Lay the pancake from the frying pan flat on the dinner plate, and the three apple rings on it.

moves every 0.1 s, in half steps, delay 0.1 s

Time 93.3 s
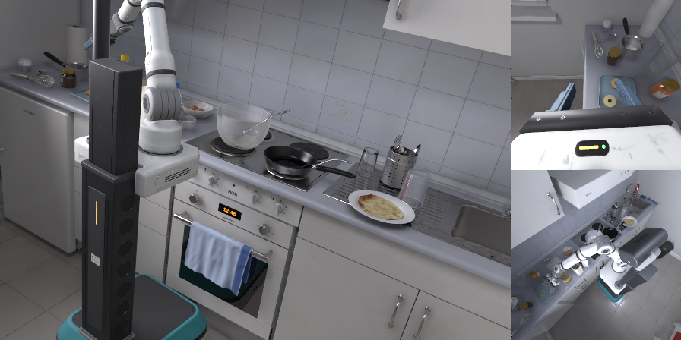C525 R336625774435560546550489586078e416544675

R457564576501536502500
R465570572498536501500
R470574573498536501500
R478574569498538501500
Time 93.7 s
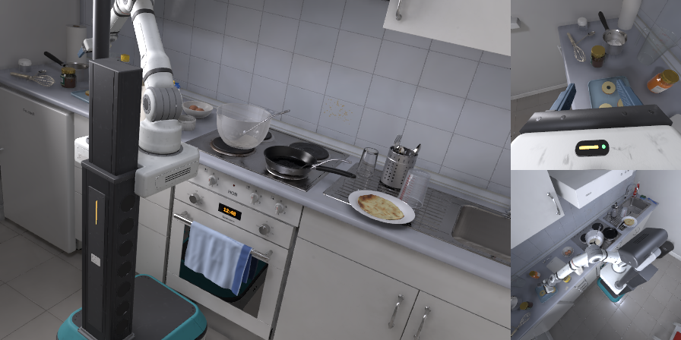C525 R326642793450560563573490568078e401560690

R482574565497538503500
R487572559495538504500
R491572555495538504500
R495572549495536504500
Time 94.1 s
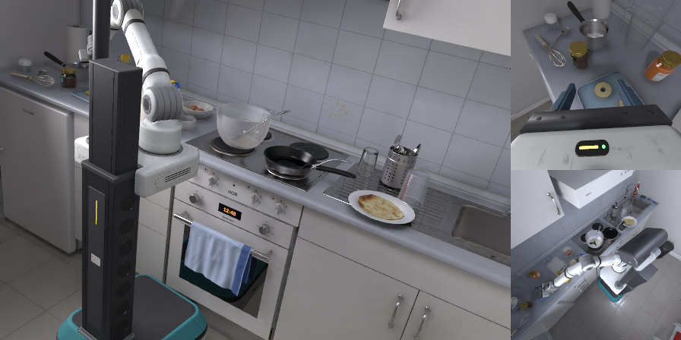C525 R323658805468561572589494545078e391576698

R497576542495536504500
R499582533494534505500
R502586524494532505500
R503578516495524504500
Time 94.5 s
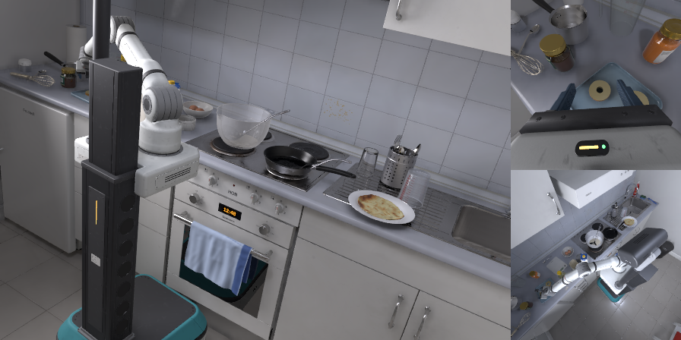C525 R323673812482563575597498524078e385589703

R502562509498514501500
R503538503500508500500
R500516500
hold
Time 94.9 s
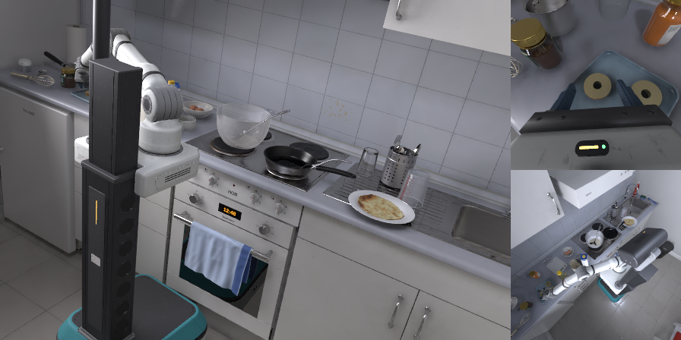C525 R324685814489564576599500514078e381602706

hold
hold
R499512517500496500500
R498526531500494500500
R499534527498494501500
